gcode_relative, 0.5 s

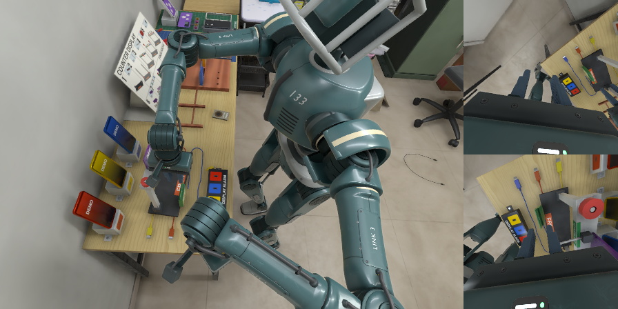R 447 66 192, -1 0 -100, 93 -36 -1, 23. L 392 325 294, -1 2 -100, 37 -93 -2, 42. Base. Camera 409 456 906, -18 -51 -84, -97 24 6

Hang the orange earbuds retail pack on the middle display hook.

T1 G91 G1 X-0.6 Y-1.0 Z33.9
